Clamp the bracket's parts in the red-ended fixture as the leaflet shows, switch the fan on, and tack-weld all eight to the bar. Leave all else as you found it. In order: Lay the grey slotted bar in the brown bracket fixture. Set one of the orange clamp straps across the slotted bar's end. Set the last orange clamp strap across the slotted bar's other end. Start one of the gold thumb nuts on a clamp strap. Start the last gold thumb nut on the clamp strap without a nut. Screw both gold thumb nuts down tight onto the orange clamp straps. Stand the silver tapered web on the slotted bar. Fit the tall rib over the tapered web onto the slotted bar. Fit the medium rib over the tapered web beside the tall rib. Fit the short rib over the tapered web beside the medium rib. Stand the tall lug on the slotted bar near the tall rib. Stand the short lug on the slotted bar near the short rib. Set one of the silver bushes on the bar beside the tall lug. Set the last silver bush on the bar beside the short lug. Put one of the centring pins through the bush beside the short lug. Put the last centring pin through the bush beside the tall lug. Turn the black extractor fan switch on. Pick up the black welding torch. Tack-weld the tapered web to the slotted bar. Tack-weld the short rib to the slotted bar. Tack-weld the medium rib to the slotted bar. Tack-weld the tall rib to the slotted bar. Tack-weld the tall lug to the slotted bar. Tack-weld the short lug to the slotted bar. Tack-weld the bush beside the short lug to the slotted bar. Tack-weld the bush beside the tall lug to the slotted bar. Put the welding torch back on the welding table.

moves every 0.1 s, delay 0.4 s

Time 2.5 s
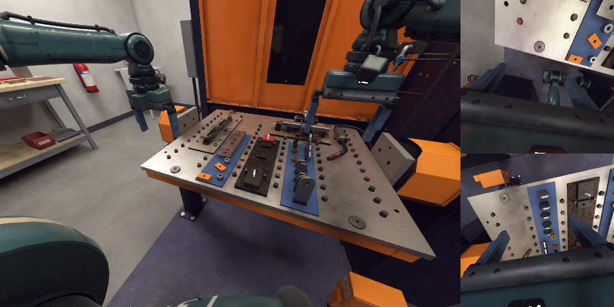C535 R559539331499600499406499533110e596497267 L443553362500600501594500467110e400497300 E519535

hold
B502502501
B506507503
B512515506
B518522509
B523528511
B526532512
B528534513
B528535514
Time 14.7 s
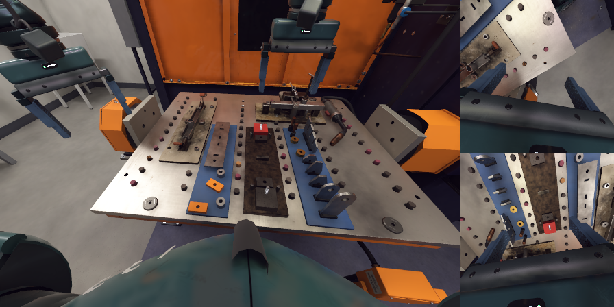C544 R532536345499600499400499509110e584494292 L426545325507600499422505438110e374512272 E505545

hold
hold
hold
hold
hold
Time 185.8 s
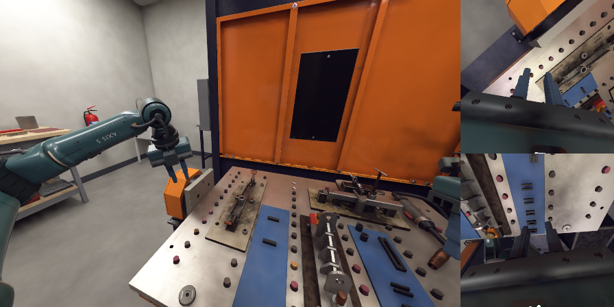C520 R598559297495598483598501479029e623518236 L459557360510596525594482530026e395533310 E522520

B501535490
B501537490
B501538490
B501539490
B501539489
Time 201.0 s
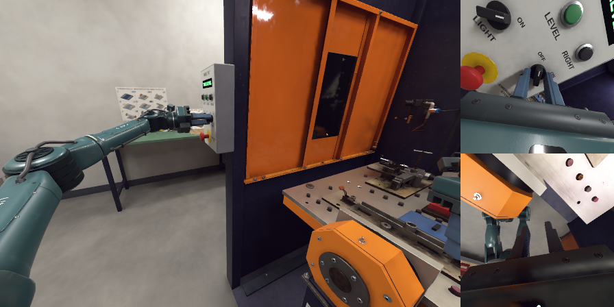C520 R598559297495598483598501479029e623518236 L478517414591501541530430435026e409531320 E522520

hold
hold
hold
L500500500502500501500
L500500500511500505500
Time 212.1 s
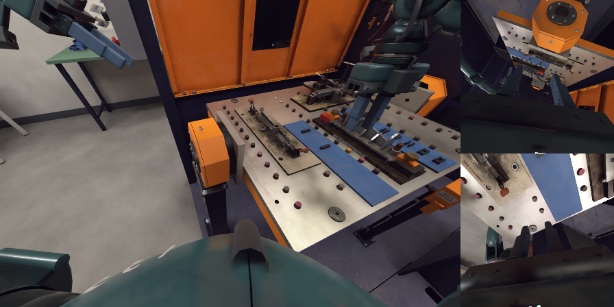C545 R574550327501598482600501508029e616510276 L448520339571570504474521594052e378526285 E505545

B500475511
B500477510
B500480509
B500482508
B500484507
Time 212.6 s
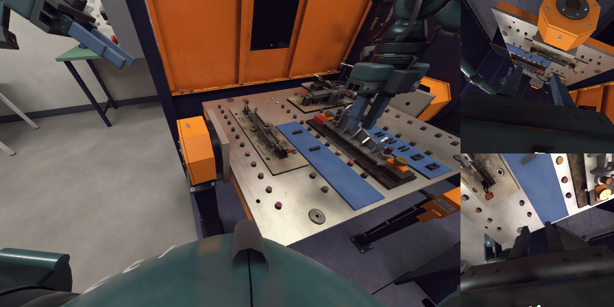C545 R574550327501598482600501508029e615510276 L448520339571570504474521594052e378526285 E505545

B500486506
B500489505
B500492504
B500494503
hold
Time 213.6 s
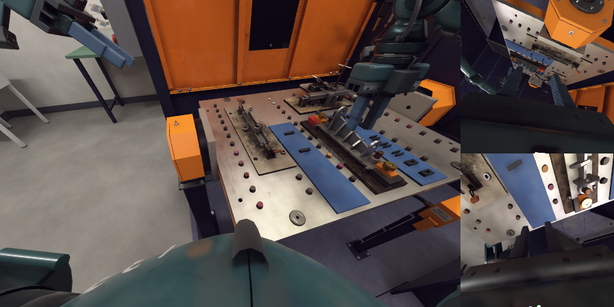C545 R574550327501598482600501508029e615510276 L448520339571570504474521594052e378526285 E505545

B503486508
B504483509
B504481511
B504478512
B505476514
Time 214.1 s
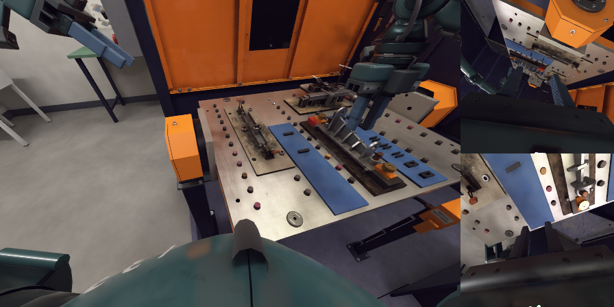C545 R574550327501598482600501508029e616510276 L448520339571570504474521594052e378526285 E505545

B506474515
B507472516
B507469517
B507467519
B507466520
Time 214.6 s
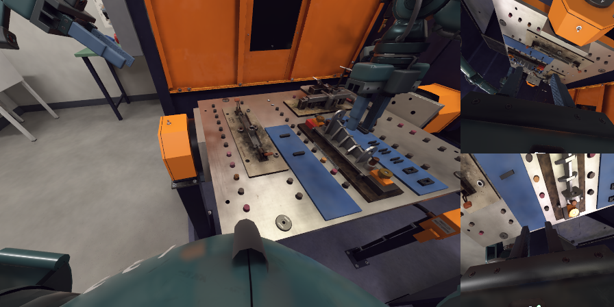C545 R574550327501598482600501508029e615510276 L448520339571570504474521594052e378526285 E505545

B508464521
B509463521
B509462522
B509461522
B509460523
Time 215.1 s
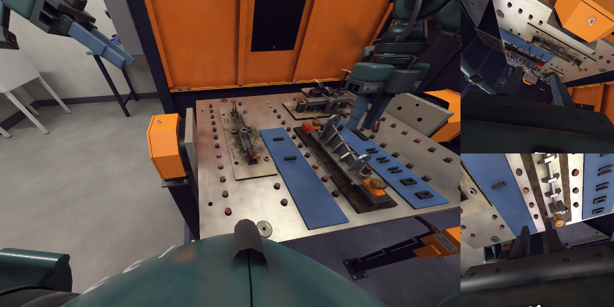C545 R574550327501598482600501508029e616510276 L448520339571570504474521594052e378526285 E505545

B509459523
B509459523
B510459523
B510459524
B509459524
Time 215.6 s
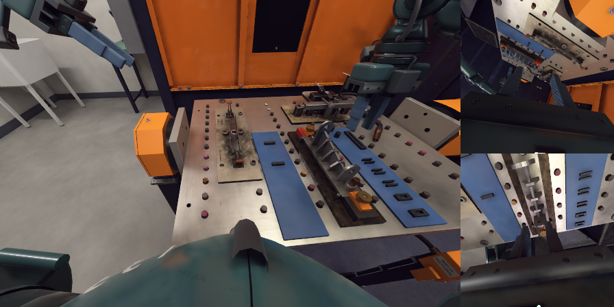C545 R574550327501598482600501508029e617510277 L448520339571570504474521594052e379526284 E505545

B509459523
B509460522
B509461522
B509462522
B508463522
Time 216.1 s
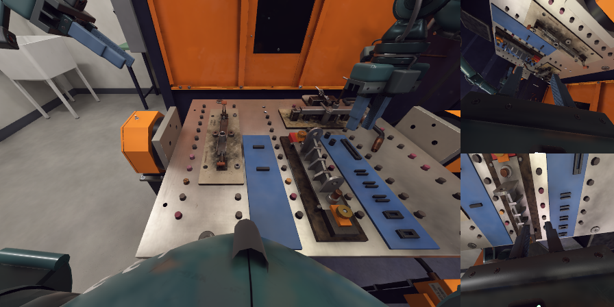C545 R574550327501598482600501508029e617510277 L448520339571570504474521594052e379526284 E505545

B508465520
B507467519
B507468518
B507470517
B507472516
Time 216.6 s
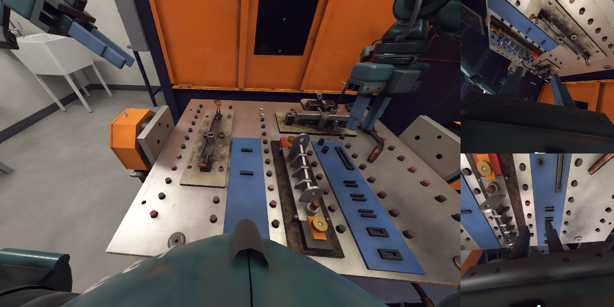C545 R574550327501598482600501508029e615510276 L448520339571570504474521594052e378526285 E505545

B506474515
B505477514
B504479512
B504482510
B503484509
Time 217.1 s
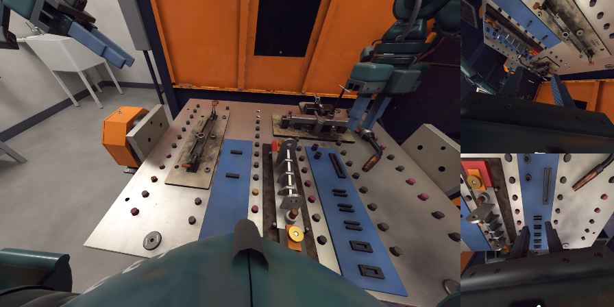C545 R574550327501598482600501508029e617510277 L448520339571570504474521594052e379526284 E505545

B503487507
B502490506
B502493504
B501496502
hold
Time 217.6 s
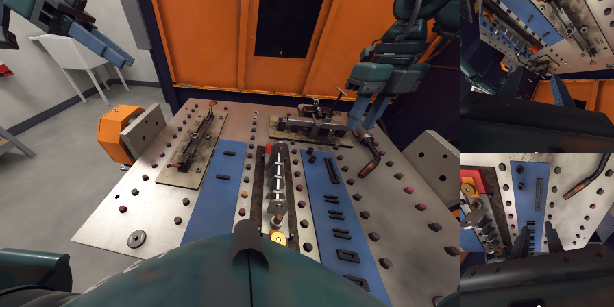C545 R574550327501598482600501508029e615510276 L448520339571570504474521594052e378526285 E505545

hold
hold
hold
hold
hold
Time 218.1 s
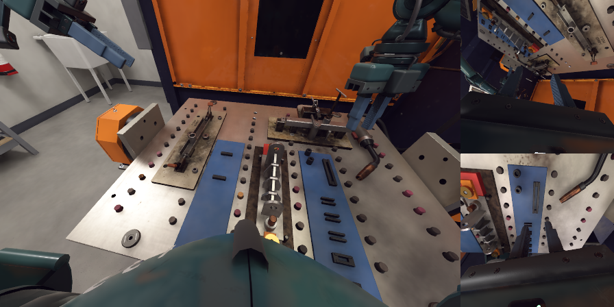C545 R574550327501598482600501508029e615510276 L448520339571570504474521594052e378526285 E505545

hold
hold
R510505510504502500525
R522510521508504500500
R532516530512505501500
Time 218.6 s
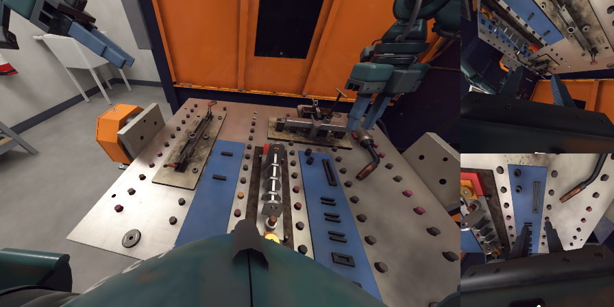C545 R574550327501598482600501508029e616510276 L448520339571570504474521594052e378526285 E505545

R537518536514506500500
R540519539516507500500
R541519540516507500500
R542519539516507499500
R542518539516507499500
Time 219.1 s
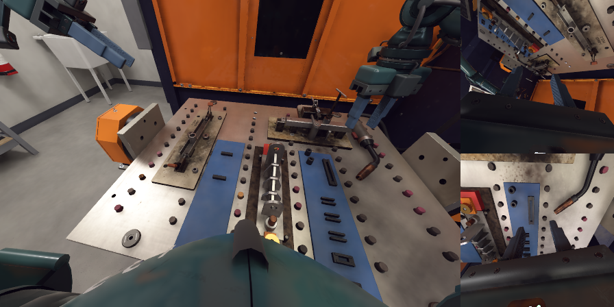C545 R585556338499600497600501501054e619514274 L448520339571570504474521594052e378526285 E505545

R542518540517507499500e504511498
R542518540517507498500e502509500
R541518539516507497500
R539518537515506498500
R529519528512504498500
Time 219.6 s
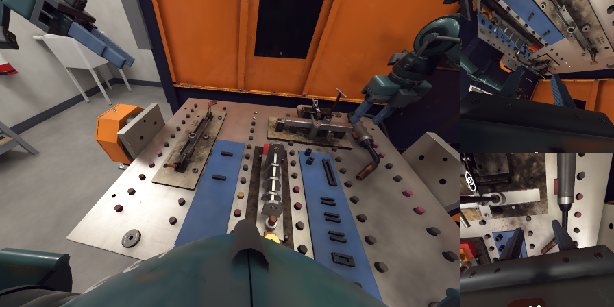C545 R605565357501598522599502489054e622521272 L448520339571570504474521594052e378526285 E505545

R517519517508503499500
R507512507
R502504503
hold
hold
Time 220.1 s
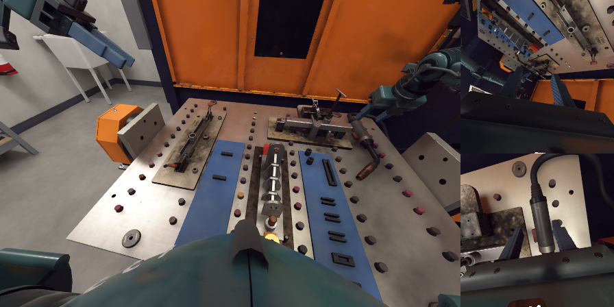C545 R623576375507589545598502479054e621526275 L448520339571570504474521594052e378526285 E505545

hold
hold
R500510503
R501521506
R501525506
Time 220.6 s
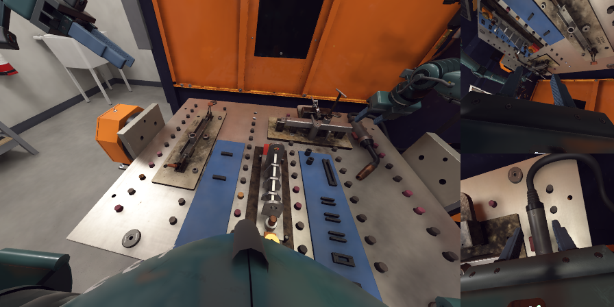C545 R624577375508589546598503479054e621527275 L448520339571570504474521594052e378526285 E505545

R500521505
R500519503
R500517501
R501511500
R500503500
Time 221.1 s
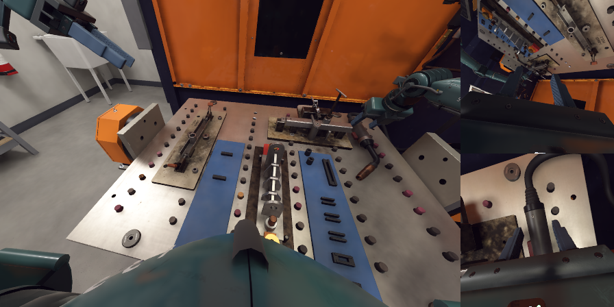C545 R624586378507589546598503479054e620530278 L448520339571570504474521594052e378526285 E505545

hold
R499500500500500500460
R500500500500500500460
R500500500500500500460
R500500500500500500460
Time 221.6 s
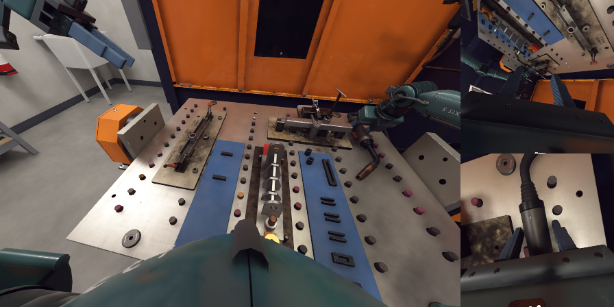C545 R624590378508589546598503479054e620532278 L448520339571570504474521594052e378526285 E505545

R500500500500500500490
R500500500500500500490
R500500500500500500490
hold
hold
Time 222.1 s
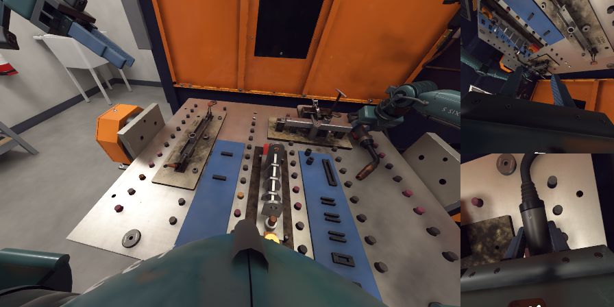C545 R624591378508589546598503479040e620532278 L448520339571570504474521594052e378526285 E505545

hold
hold
R500485499503500499500
R499469499506500499500
R498451498511499499500
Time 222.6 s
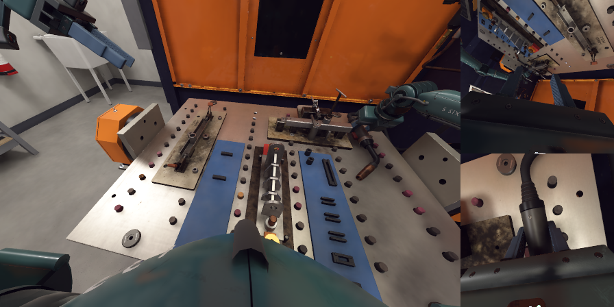C545 R624591378507589546598503479040e620532278 L448520339571570504474521594052e378526285 E505545

R496442497513498499500
R494441497516496499500e513487474
R491446497517494501500e512491474
R489457497517492502500
R487465497517491503500
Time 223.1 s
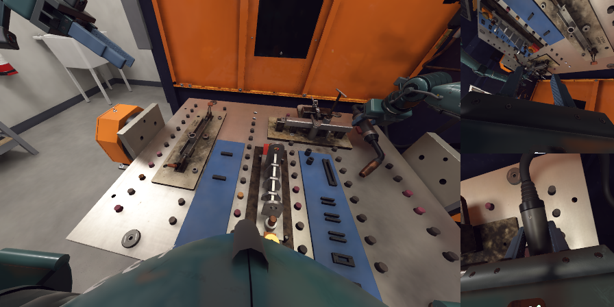C545 R624574377508582557598504480040e624528270 L448520339571570504474521594052e378526284 E505545

R486472497516490504500
R486475497516489504500
R486476497516489504500
R485477496516489504500
R485477496516490504500
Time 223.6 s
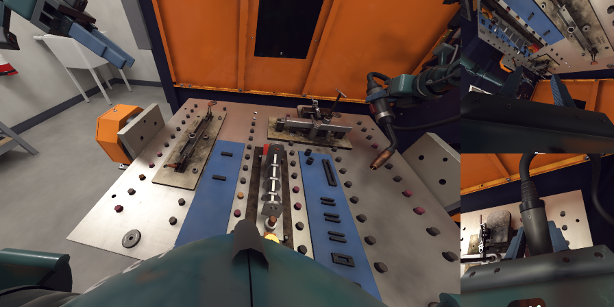C545 R619555376496563578599513495040e630528258 L448520339571570504474521594052e378526284 E505545

R486476495516490504500
R486475495516489504500
R487476495516489504500
R487476495516490504500
R487476494516490504500
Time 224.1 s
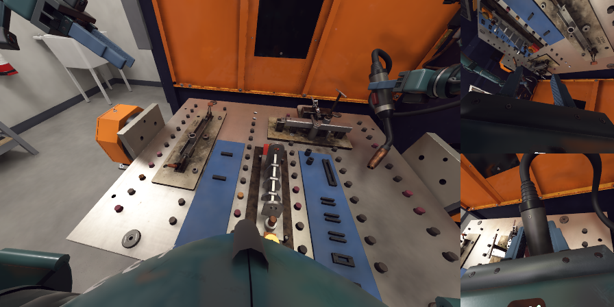C545 R610542374472535589596521521040e632532250 L448520339571570504474521594052e378526284 E505545

R486475494517490504500
R485475493517490504500
R481472492518490504500
R475468490519492503500
R466464489518497502500
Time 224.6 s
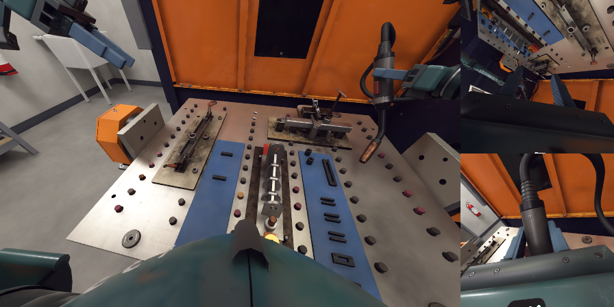C545 R604532372455510589588521542040e633537248 L448520339571570504474521594052e378526284 E505545

R459462488515503501500
R454464488512508500500
R455468488509511499500
R463474490506511498500
R474480492504509498500
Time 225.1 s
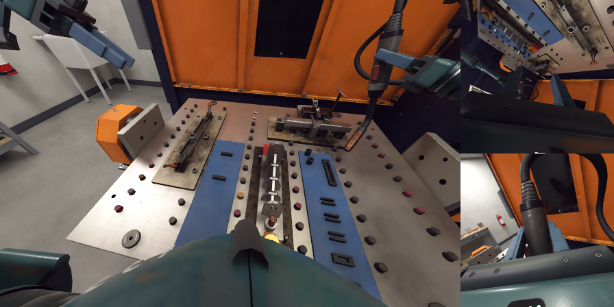C545 R589516367447480582582512556040e632543249 L448520339571570504474521594052e378526284 E505545

R487488496503506498500
hold
hold
R500497499
hold
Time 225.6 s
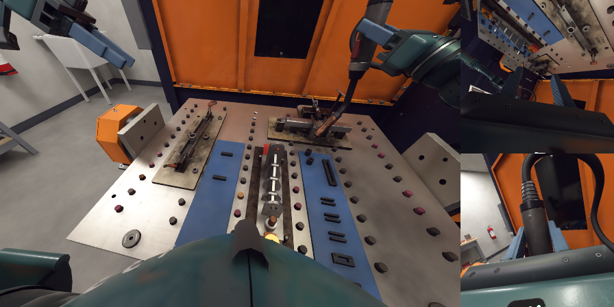C545 R573505363460474588590508544040e632538252 L448520339571570504474521594052e378526284 E505545

B496499494
R500497499502501498500 B488497481
B477493464
B467491449
B459489437
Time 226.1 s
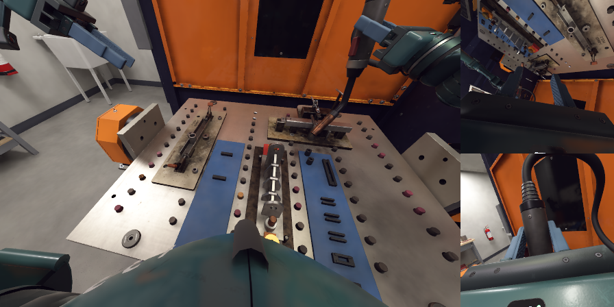C545 R572505363460474588590507543040e632538251 L448520339571570504474521594052e378526284 E505545

B454489431
B453488429
R499496499 B456489433
B462490441
R498497501503501499500 B470492453
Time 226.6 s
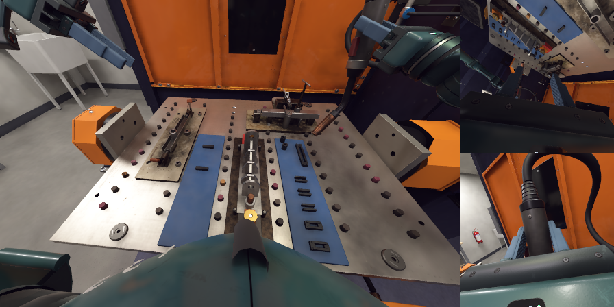C545 R572505363460474588590507543040e632537251 L448520339571570504474521594052e378526284 E505545

B480494468
B491498485
hold
R498497501
hold
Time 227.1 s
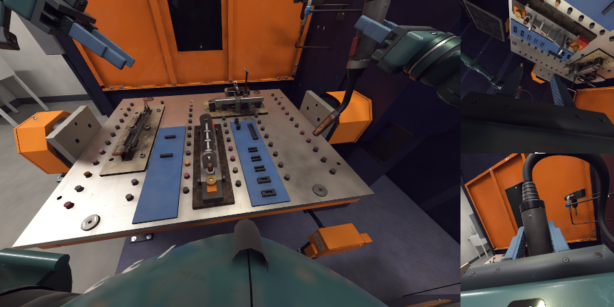C545 R572505363461473588590506542040e632538252 L448520339571570504474521594052e377526285 E505545

hold
hold
hold
hold
R500498499
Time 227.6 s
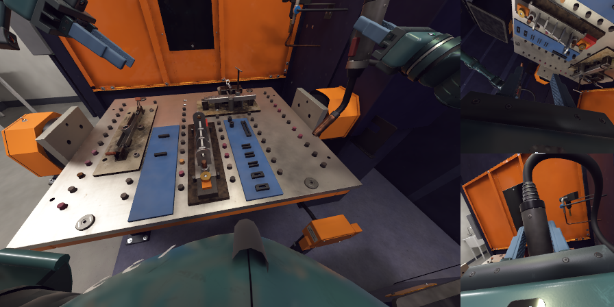C545 R572505363460474588590506543040e632538252 L448520339571570504474521594052e378526284 E505545

hold
hold
hold
hold
hold
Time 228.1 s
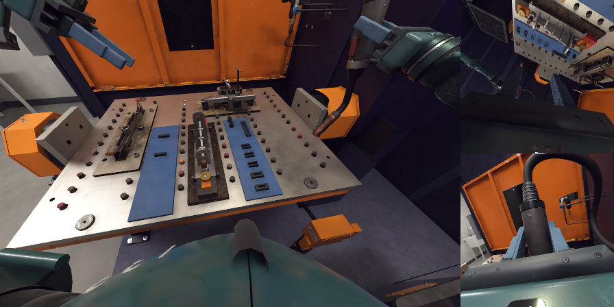C545 R572506363460474588590506543040e632538252 L448520339571570504474521594052e378526284 E505545

hold
hold
R499497500
hold
hold
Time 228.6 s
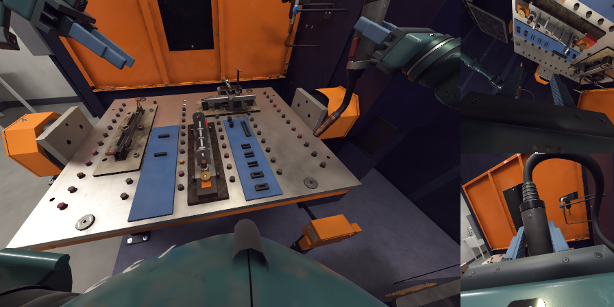C545 R572506363460474588590506543040e632538252 L448520339571570504474521594052e378526284 E505545

hold
hold
hold
hold
hold
